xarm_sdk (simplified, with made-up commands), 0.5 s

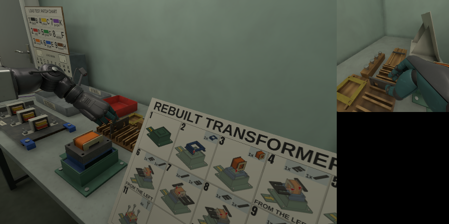R 800 -98 95, 59 0 -80, 0 -100 0, 19, tips 16 29 122, 24 63 123, 6 63 123, -8 31 79, -18 32 70. Base. Camera 416 -563 402, 79 45 -42, 53 -84 8
arm.set_servo_cartesian([799.8, -98.1, 95.2, 179.7, -36.4, 0.0])
arm.set_gripper_position(178)
arm.move_thumb(15.5, 28.9, 122.5)
arm.move_index(23.5, 63.5, 123.0)
arm.move_middle(6.4, 63.3, 123.3)
arm.move_ring(-8.4, 31.2, 78.7)
arm.move_little(-17.8, 32.0, 70.2)
base.move(0.0, 0.0, 0.0)

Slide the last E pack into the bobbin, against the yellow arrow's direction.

arm.set_servo_cartesian([799.2, -98.4, 82.5, 180.3, -35.8, 0.3])
arm.set_gripper_position(149)
arm.move_thumb(15.5, 32.0, 122.0)
arm.move_index(23.5, 63.3, 122.8)
arm.move_middle(6.4, 63.3, 122.3)
arm.move_ring(-8.4, 31.1, 78.2)
arm.move_little(-17.4, 32.9, 70.1)
base.move(-0.1, -0.1, 0.0)
